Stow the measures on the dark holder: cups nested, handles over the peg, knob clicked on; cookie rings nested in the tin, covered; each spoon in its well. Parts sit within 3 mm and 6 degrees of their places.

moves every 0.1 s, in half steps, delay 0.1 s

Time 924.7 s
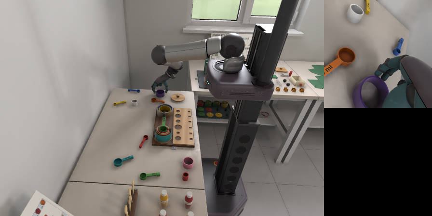C537 R502705575500600500400500503068t515506624i524589626m506589625r490540566l479539559e503609509

Rt500505500i500495500m500494500
Rt500512500i500489500m500488500
Ri500489500
Rt500502500i500501500m500500499
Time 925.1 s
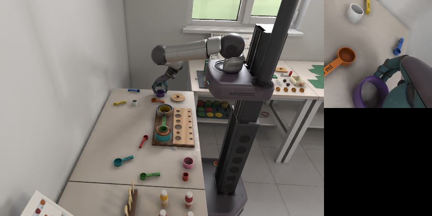C537 R502705575500600500400500503059t515509625i524583626m506583626r490540566l479539559e503609509

Rt500508500i499501500m500500499r500500498l500500498
Rt501513499i499498500m500497499r500500497
R502496499i499495500m500495499r500500497l501500497
R503482496t501512499i499492500m500492499r500500497
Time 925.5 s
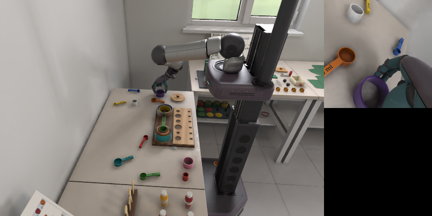C537 R502705575500600500400500503058t515512625i524585626m506584625r490540564l479539558e503609509

R504462489i499491499m500491499r500500497l501501497
R506440468r500500497e482466460
R509428442t500513499i500493500r500500497l500500498
R512426412i500494500m500493499r500501497l500500498
